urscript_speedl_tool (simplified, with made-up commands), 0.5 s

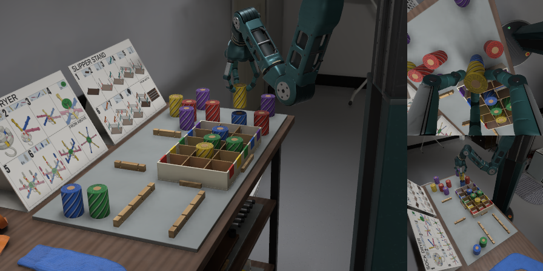R 103 554 1727, 0 100 1, 23 1 -97, 41, tips 0 -29 152, 25 14 151, -25 14 151. Base. Camera 729, -1 39 92, 100 2 0

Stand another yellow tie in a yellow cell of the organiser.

speedl(in_tool([-0.104, 0.210, -0.012, 0.00, 0.00, -0.30]), a=5)
rq_move(211)
set_thumb([0.000, 0.000, 0.000])
set_index([0.003, -0.001, 0.000])
set_middle([0.000, 0.000, 0.000])
set_base([0.000, 0.000, 0.000])
